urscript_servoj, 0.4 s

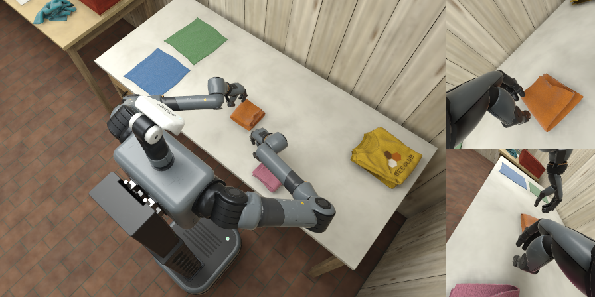R joints 48 56 -81 114 51 -33 12, 471 -38 885, -1 0 -100, 41 91 0, 21, tips 17 31 122, 25 67 124, 6 70 124, -15 71 121. L joints 20 43 -42 103 21 -59 42, 587 179 901, 0 1 -100, -99 17 1, 32, tips 17 -22 124, 26 -70 125, 6 -71 124, -15 -71 121. Torso joints 763. Base. Camera -95 -410 2230, 30 32 -90, 66 -75 -4
servoj([0.8330, 0.9716, -1.4205, 1.9844, 0.8871, -0.5767, 0.2027]) # right
rq_move(199) # right
set_thumb([0.017, 0.031, 0.122]) # right
set_index([0.025, 0.067, 0.124]) # right
set_middle([0.006, 0.070, 0.124]) # right
set_ring([-0.015, 0.071, 0.121]) # right
servoj([0.3553, 0.7502, -0.7354, 1.7953, 0.3713, -1.0281, 0.7366]) # left
rq_move(170) # left
set_thumb([0.017, -0.022, 0.124]) # left
set_index([0.026, -0.070, 0.125]) # left
set_middle([0.006, -0.071, 0.124]) # left
set_ring([-0.015, -0.071, 0.121]) # left
set_torso([0.763])
set_base([0.000, 0.000, 0.0000])

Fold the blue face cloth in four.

servoj([0.8299, 0.9729, -1.4207, 1.9885, 0.8819, -0.5765, 0.2040]) # right
rq_move(172) # right
set_thumb([0.017, 0.023, 0.124]) # right
set_index([0.026, 0.071, 0.124]) # right
rq_move(169) # left
set_middle([0.006, -0.072, 0.125]) # left
set_base([0.000, 0.000, 0.0001])
